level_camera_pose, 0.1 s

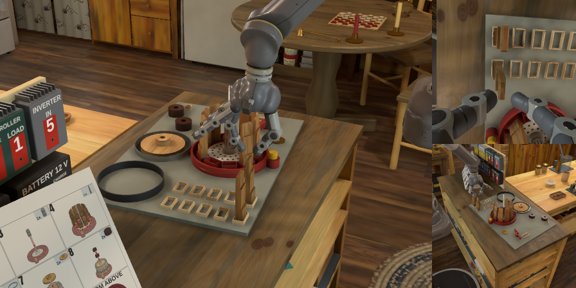R 84 629 1195, -7 100 2, -94 -8 33, 17, tips 0 -21 176, 30 124 157, 0 19 178, -30 124 157. Base. Camera 806, 0 46 89, 100 -1 0
R521657549493600502406492533017t500500500i500500500m500500500r500500500 B500500500

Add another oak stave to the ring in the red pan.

R521662549493600502406492533017r500499501
